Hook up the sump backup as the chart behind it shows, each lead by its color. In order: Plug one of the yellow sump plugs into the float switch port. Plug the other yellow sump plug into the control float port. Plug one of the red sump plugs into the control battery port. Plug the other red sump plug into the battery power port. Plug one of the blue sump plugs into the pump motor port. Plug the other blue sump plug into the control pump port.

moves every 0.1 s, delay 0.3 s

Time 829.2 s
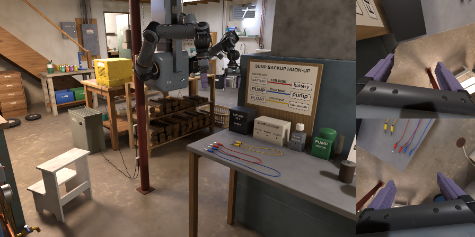C519 R532568578507600500496500400094e466503624 L589595688496600492405493469094e601515768

hold
B501496500
B504485500
B508470500
B511457500
B513450500
B515446500
B515447500
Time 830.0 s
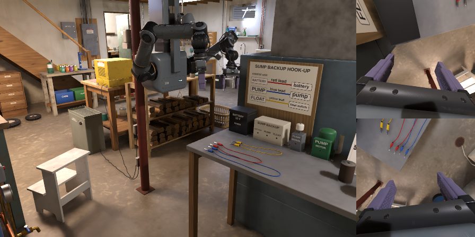C519 R526568568507600499495500400094e459503614 L582595678496600492405493469094e595515757

B513453501
B509462501
B506475500
B503490499
B500499497
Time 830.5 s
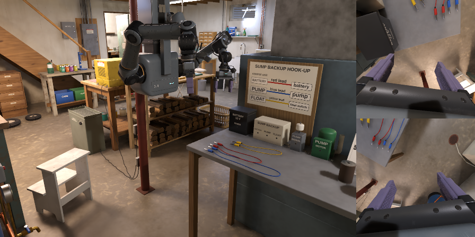C519 R511568543507600499496500400094e445503590 L568595653496600492405493469094e580515733

B499502491
B500501484
B500500477
B500500470
B500500464
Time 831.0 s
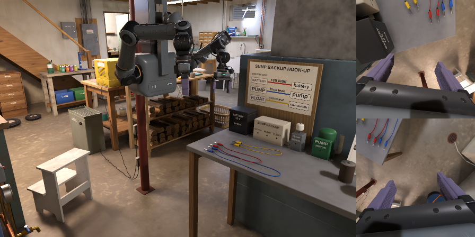C519 R506568540507600499493500400094e440503588 L565595649496600492404493471094e580515728

B501499458
B501499452
B500500447
B499500442
B500500437
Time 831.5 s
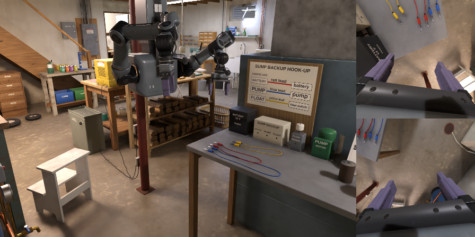C519 R483568534507600498478500402094e425503591 L558595633494600493401493486094e584515709

B500500432
B500500429
B500500426
B500500423
B500500421
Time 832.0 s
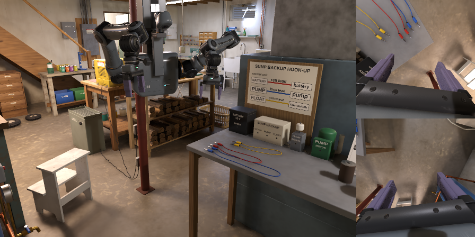C519 R443568533506600497454500411094e401503603 L540595610493600494401493511094e584515677

B500500420
B500500419
B500500418
B500500418
B500500420
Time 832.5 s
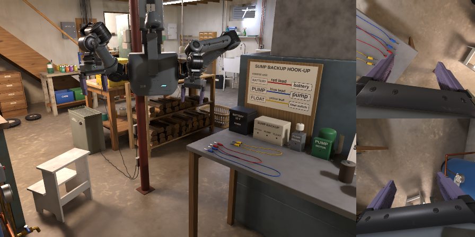C519 R395568545505600495429500429094e376503624 L511595589491600497409493541094e573515639

B500500422
B500500423
B500500425
B500500429
B500500432
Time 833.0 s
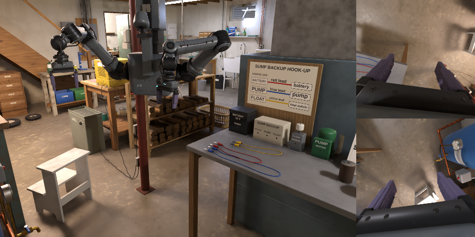C519 R353568572503600494411500454094e360503653 L476595577491600500426493567094e551515606

B500500436
B500500441
B500500446
B500500452
B500500457
